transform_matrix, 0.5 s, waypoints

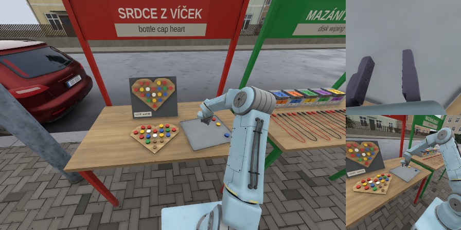R 640 -147 75, 23 -24 -94, -71 -70 1, 42. Base. Camera 26 176 659, 78 -8 -62, -10 -100 0
matrix: 0.666 -0.710 0.230 0.640 -0.666 -0.704 -0.245 -0.147 0.336 0.010 -0.942 0.075; gripper: 0.042
base: 0.000 0.000 0.000

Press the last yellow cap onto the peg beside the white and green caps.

matrix: 0.666 -0.709 0.232 0.670 -0.665 -0.705 -0.246 -0.272 0.338 0.010 -0.941 0.058
